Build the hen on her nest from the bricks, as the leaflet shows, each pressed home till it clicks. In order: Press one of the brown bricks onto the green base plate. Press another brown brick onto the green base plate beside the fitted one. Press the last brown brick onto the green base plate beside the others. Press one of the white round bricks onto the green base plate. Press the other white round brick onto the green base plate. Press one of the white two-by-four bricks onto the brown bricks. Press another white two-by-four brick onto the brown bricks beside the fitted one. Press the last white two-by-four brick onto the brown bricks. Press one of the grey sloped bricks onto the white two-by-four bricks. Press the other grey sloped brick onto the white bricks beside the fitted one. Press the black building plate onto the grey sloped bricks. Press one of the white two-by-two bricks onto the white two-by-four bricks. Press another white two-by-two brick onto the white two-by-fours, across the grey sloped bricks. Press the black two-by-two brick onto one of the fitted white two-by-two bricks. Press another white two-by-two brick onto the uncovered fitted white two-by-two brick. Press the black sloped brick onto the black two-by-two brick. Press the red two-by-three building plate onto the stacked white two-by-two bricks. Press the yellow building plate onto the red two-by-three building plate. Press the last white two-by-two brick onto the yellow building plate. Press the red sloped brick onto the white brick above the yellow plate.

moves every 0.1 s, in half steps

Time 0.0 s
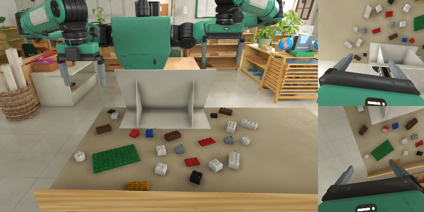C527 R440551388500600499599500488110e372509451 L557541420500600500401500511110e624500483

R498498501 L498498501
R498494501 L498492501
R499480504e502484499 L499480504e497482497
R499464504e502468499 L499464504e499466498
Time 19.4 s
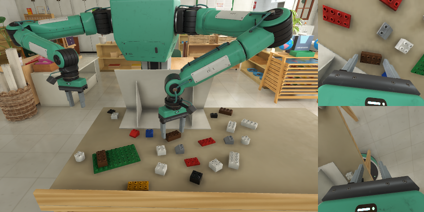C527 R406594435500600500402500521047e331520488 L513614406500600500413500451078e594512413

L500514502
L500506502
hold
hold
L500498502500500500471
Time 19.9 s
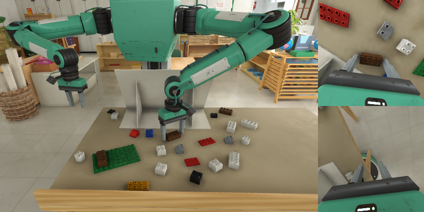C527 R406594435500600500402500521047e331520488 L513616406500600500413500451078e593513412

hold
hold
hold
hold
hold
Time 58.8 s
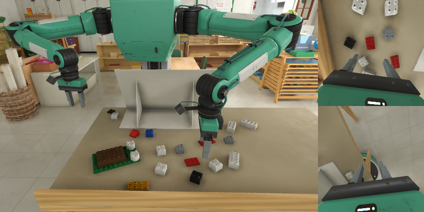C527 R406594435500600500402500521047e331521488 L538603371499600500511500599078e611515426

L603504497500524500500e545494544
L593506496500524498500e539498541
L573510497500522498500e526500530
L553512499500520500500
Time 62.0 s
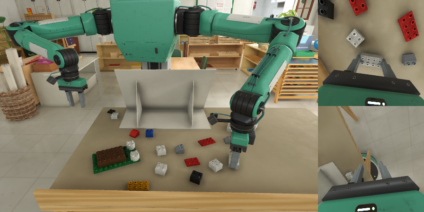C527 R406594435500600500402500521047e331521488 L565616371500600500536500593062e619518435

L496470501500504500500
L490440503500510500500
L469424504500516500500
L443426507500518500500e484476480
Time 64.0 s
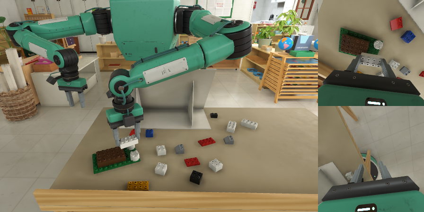C527 R406594435500600500402500521047e331521488 L469601379500600500588500547062e556520400

L429514507500518502500e424510494
L455520504498514500500e450516500
L481516504e476516501
Le492506501
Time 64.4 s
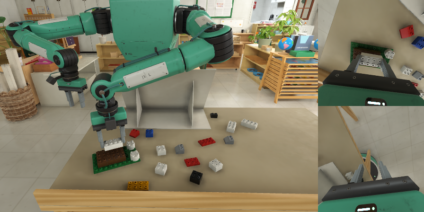C527 R406594435500600500402500521047e331521488 L458605380500600500593500538062e545522400

L502498502500500502500
hold
hold
L502498500
hold
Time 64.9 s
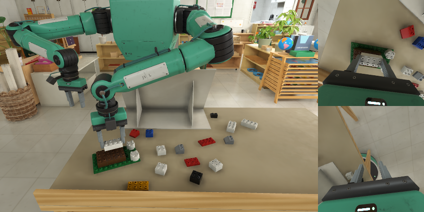C527 R406594435500600500402500521047e331520488 L458605380500600500593500538062e545522400

hold
hold
hold
L504498501
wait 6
L502506502
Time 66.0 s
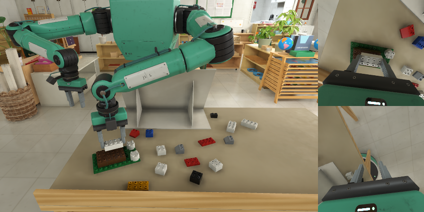C527 R406594435500600500402500521047e331520488 L458605379500600500593500538062e545522400

L501512504500502500500
L501514504
L502508502
L502506500
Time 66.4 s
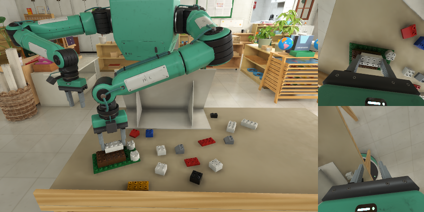C527 R406594435500600500402500521047e331520488 L458608380500600500593500537062e545524400

L502506500
L502506502
L502506502
L502510502
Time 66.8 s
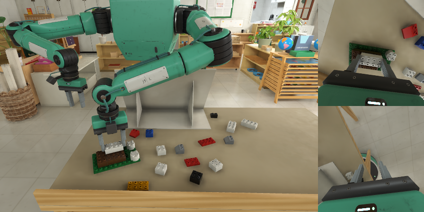C527 R406594435500600500402500521047e331520488 L458608380500600500593500537062e545524400

L502518502
L502524502
L502530502
L502532502
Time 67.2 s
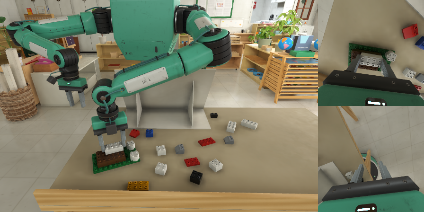C527 R406594435500600500402500521047e332520488 L458610380500600500593500537063e544525400

hold
hold
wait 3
L502512502
L502502502500500500511
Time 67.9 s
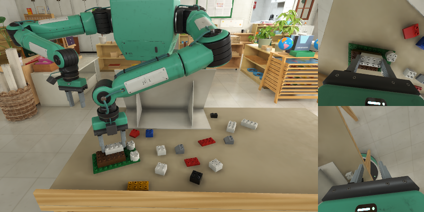C527 R406594435500600500402500521047e332521488 L458610380500600500593500537066e544525400

L502500502
L502496502
hold
L504490502
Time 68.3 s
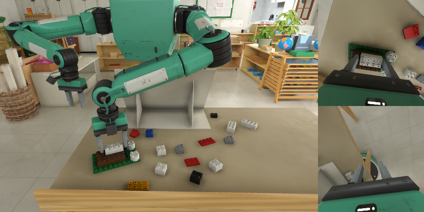C527 R406594435500600500402500521047e331520488 L458610380500600500593500537073e544525400

L506470501500498500500e504480497
L516450502500494500500e519470496
L545448508500490500500e547468498
L579458514502488500505e580474504
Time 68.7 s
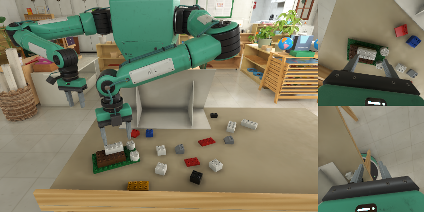C527 R405594435500600500402500521047e331521488 L464601381500600500591500542073e550520400

L601476517502486500500e595480510
L607490518500484500500
L609500518500484500500
L607502518500484500500
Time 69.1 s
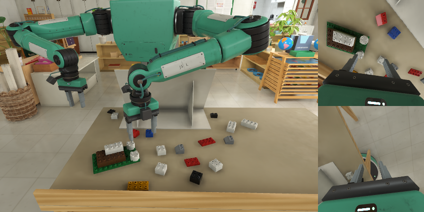C527 R406594435500600500402500521047e331521488 L485598384500600499586500551078e572516403

L606506520502484500500
L604506521502486500500e592492540
L606504524500486500500
L603502527500484498500
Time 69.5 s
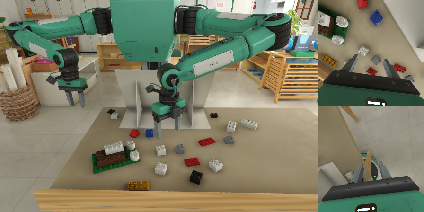C527 R406594435500600500402500521047e331521488 L511600389499600500578501562078e593515413

L603504533500484498500
L600504535500486500500
L602504539500484500500
L597504543500484500500
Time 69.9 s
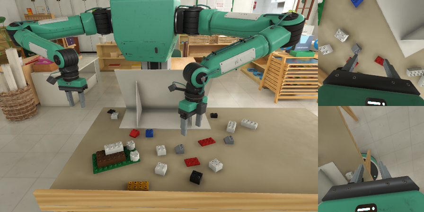C527 R406594435500600500402500521047e331521488 L533601397500600499570501571078e613515428

L595504546500486500500e569492577
L595504548502486498500
L592504552502484498500
L590504554500484500500
